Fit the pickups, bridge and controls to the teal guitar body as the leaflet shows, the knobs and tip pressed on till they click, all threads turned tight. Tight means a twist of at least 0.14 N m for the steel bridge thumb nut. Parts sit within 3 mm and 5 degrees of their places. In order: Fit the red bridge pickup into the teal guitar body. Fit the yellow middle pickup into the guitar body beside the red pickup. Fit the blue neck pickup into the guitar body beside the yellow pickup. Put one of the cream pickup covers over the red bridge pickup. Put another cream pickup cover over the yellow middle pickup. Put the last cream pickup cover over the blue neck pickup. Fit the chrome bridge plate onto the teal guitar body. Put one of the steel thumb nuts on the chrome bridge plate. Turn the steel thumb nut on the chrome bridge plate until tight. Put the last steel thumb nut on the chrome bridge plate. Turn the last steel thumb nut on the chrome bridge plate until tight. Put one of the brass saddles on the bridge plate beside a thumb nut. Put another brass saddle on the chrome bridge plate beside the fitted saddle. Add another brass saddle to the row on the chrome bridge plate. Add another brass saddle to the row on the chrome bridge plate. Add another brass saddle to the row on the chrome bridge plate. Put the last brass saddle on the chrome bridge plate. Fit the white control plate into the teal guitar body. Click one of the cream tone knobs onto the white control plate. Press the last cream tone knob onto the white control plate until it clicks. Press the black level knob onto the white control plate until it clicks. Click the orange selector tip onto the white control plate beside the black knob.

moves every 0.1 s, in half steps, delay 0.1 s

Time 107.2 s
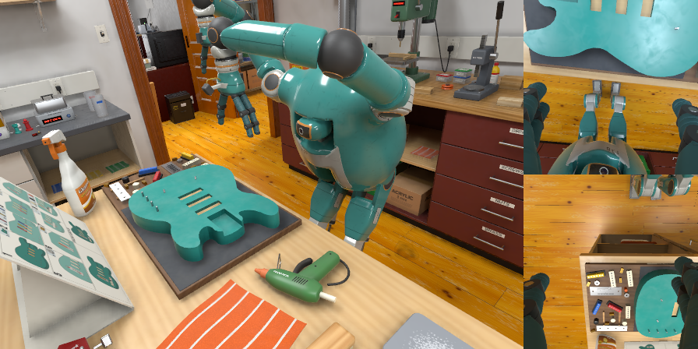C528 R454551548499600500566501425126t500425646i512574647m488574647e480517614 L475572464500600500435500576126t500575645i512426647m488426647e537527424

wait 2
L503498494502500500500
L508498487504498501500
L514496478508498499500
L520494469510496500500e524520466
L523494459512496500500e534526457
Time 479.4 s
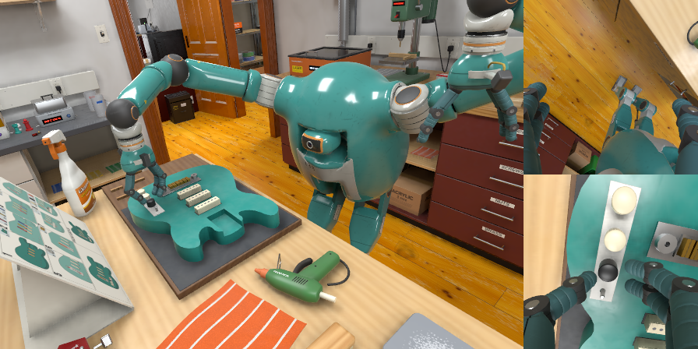C528 R412608439501600500559500581029t500477645i512523646m488522646e427540511 L591564395500600500401500514126t500575645i512426647m488426647e655536419

hold
R500504502500500500500
hold
Rt500505500i500495500m500495500
hold
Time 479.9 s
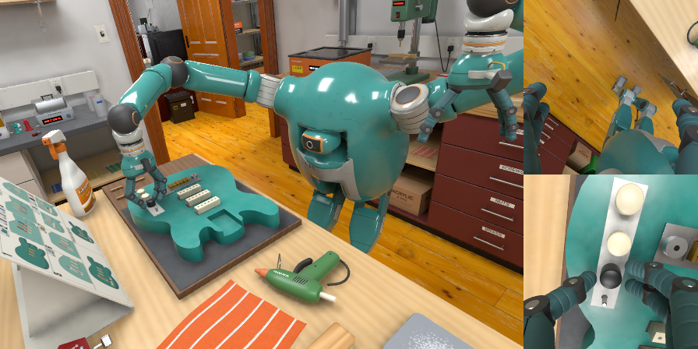C528 R412611439500600499559500581029t500477645i512523647m488522646e427541511 L591564395500600500401500514126t500575645i512426647m488426647e655536419

Rt500505500i500495500
Rt500505500i500495500m500495500
Rt500499500i500495500m500495500
R500500500t500499500i500495500m500495500
Ri500495500m500495500
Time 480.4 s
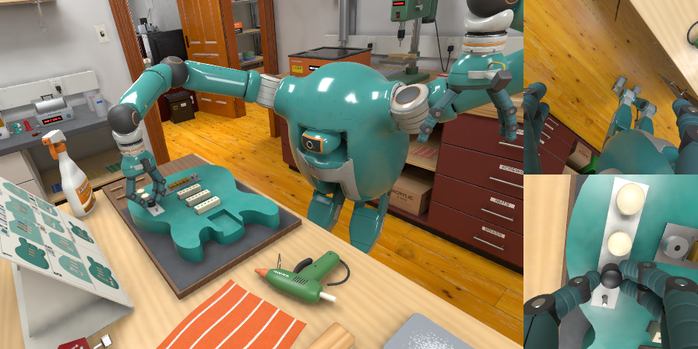C528 R412611439500600499559501581018t500481646i512516647m488516647e427541511 L591564395500600500401500514126t500575645i512426647m488426647e655536419

Rt500502500i500499500m500499500
Rt500508497i500496498m500496498
Rt500513495i500492496m500492496
Rt500516493i500488495m500489495
hold
Rt500514495
hold
R500498500
R500496500
hold
R500496500
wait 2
Rt500507497i500494498m500495498
Rt500499500i500499500m500499500
Rt500498500i500501500m500501500
Rt500497500i500503500m500503500
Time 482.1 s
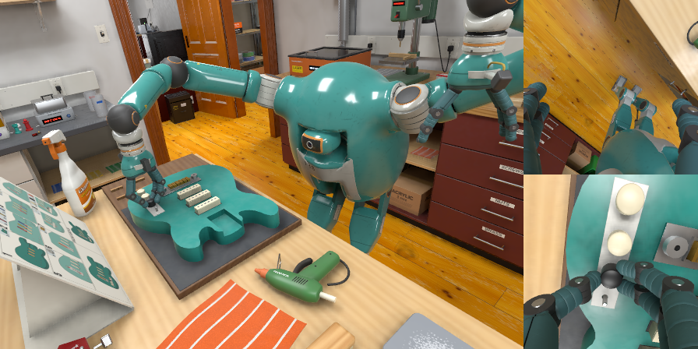C528 R412611439500600499559500581015t500482645i512514647m488514646e427541511 L591564395500600500401500514126t500575645i512426647m488426647e655536419

Rt500497500i500504500m500504500
hold
Rt500499500i500504500m500503500
Rm500503500
R500494500
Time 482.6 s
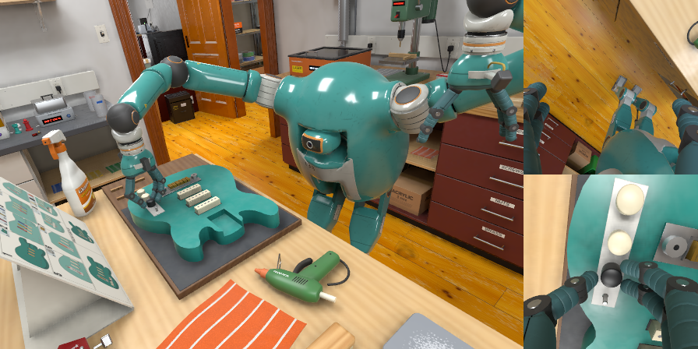C528 R412610439500600499559501581023t500478645i512518647m488518647e427541511 L591564395500600500401500514126t500575645i512426647m488426647e655536419

R500480500
R503470519m500501500
R508470550
R512476581502498500500t500502500i500498500m500498500
R517484604504494499500t500507498i500494498m500495498
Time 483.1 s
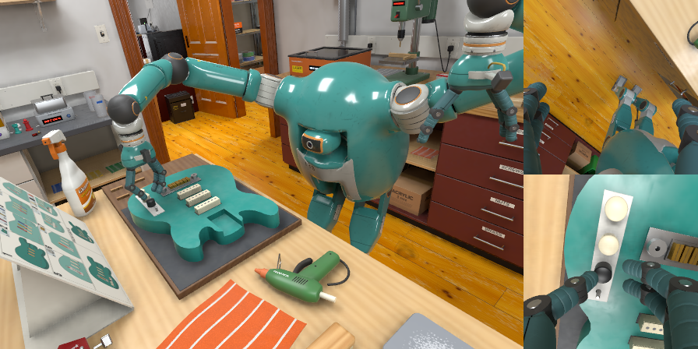C528 R412605444500600499559501581025t500478645i512520647m488520647e427539517 L591564395500600500401500514126t500575645i512426647m488426647e655536419

R518492617506494499500t500503499i500497499m500498499
R520498621506494499500t500507497i500494498m500494498
R520500621507492497500t500498501i500502501m500501501
R520500619507492497500i500502501
R519510613506494499500
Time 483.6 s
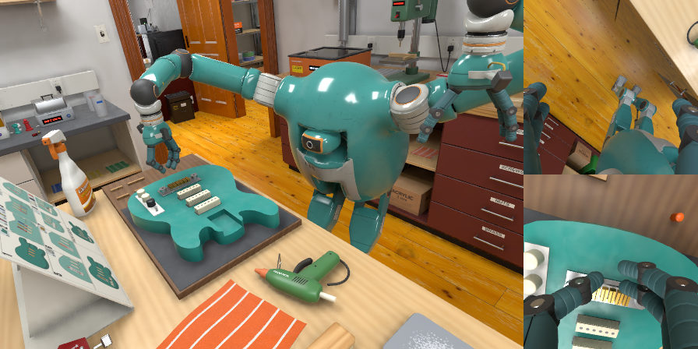C528 R418603476500600503554497584014t500484643i512515645m488515645e427541547 L591564395500600500401500514126t500575645i512426647m488426647e655536419

R517524602506494499500
R513536579506494499500
R508544550
R503544527
R500534510
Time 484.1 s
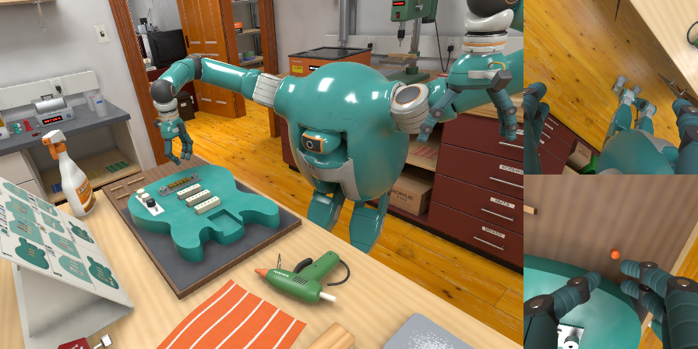C528 R422611500500600507550494587020t500481645i512518646m488518646e433549568 L591564396500600500401500514126t500575645i512426647m488426647e655536419

R501520504
hold
R500502500
hold
hold
R500508500
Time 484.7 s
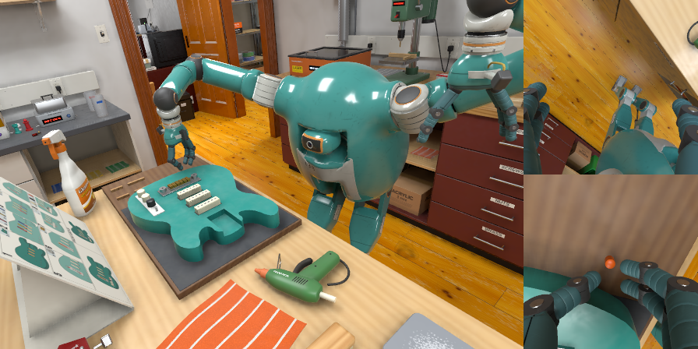C528 R422616501500600507550493586020t500481645i512518646m488518646e433549569 L591564395500600500401500514126t500575645i512426647m488426647e655536419

R500518500
R502528498
R502532498500498500500
R500526500
R500518500
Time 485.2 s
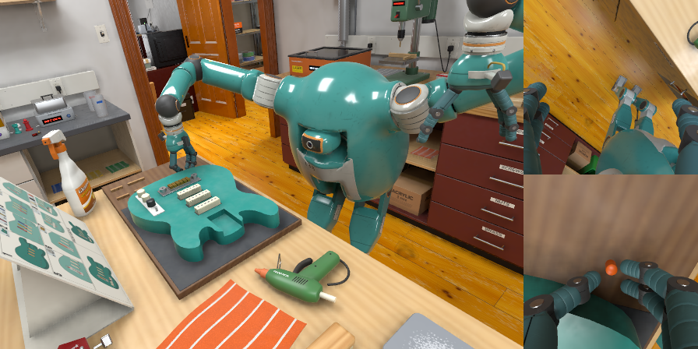C528 R422622501501600508549493587020t500481645i512518646m488518646e433549568 L591564395500600500401500514126t500575645i512426647m488426647e655536419

hold
R500502500
Rt500504500i500496500m500497500
Ri500495500m500496500
Rt500504500m500496500
Rt500504500i500495500m500496500
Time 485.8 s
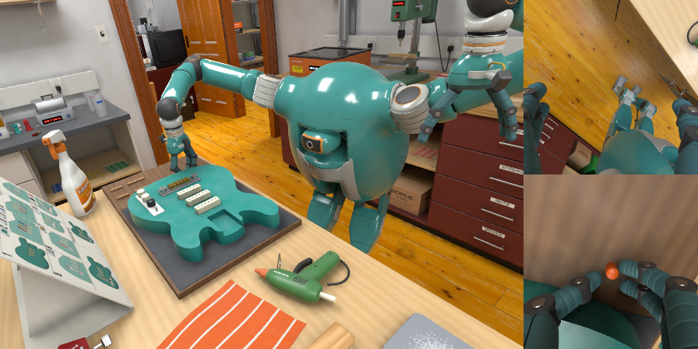C528 R422623501500600508549493587015t500483645i512515647m488516646e432549568 L591564395500600500401500514126t500575645i512426647m488426647e655536419

Rt500504500i500495500m500496500
Rt500504500i500495500m500496500
Rt500499500i500500499m500496500
Rt500499500i500500499m500495500
hold
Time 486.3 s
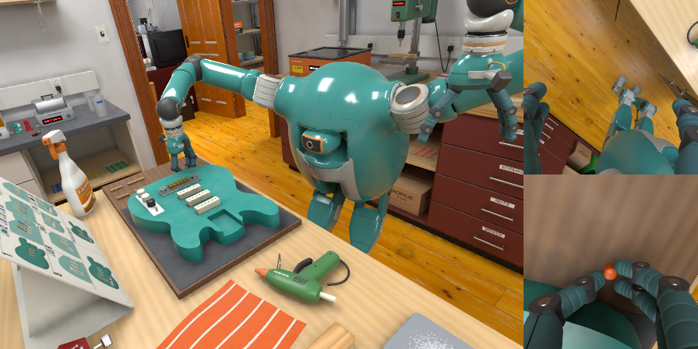C528 R422623501500600507549493587007t500487646i512512647m488510646e432549568 L591564395500600500401500514126t500575645i512426647m488426647e655536419

Rm500495500
Rt500502499i500499500m500499500
Rt500506498i500496499m500498499
Rt500509497i500494498m500497498
Rt500508497i500493498m500496498
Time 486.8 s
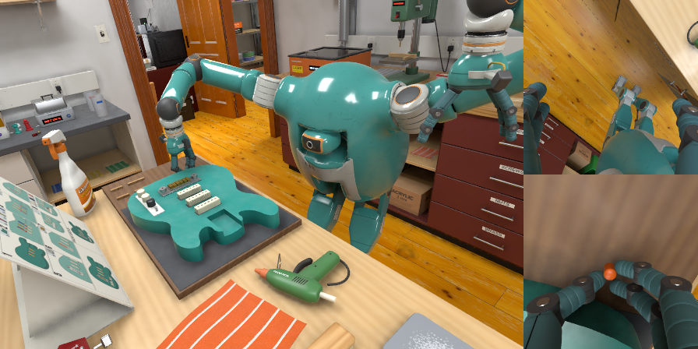C528 R422623501500600507549493587005t500487645i512512646m488506646e432549568 L591564395500600500401500514126t500575645i512426647m488426647e655536419

Ri500492497m500496498
Ri500491497
hold
hold
R500496500
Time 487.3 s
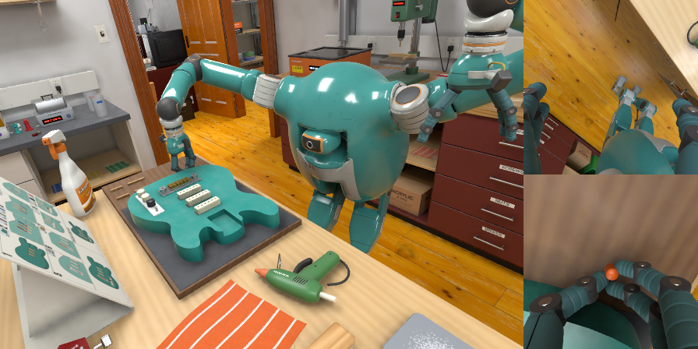C528 R422623501500600507549493587000t500490644i512512647m488502644e432549568 L591564395500600500401500514126t500575645i512426647m488426647e655536419

R500488500
R500474500
R498460498
R498442486
R499428469
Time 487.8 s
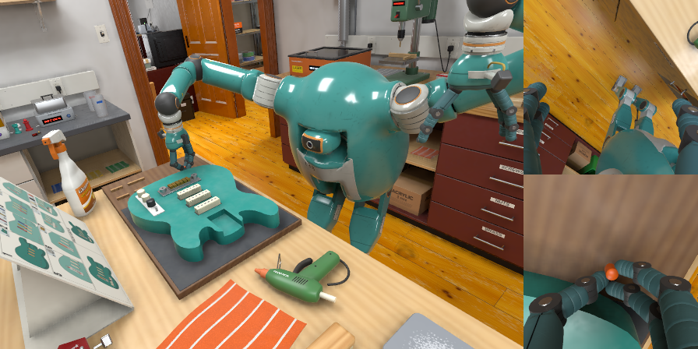C528 R422618501500600507549493587000t500490644i512512647m488502644e433549569 L591564395500600500401500514126t500575645i512426647m488426647e655536419

R496432438500496498500
R495446410500492498500t500505498i500490496
R494468391500492500500
R495486386500492500500e479468387
R495496386500492500500
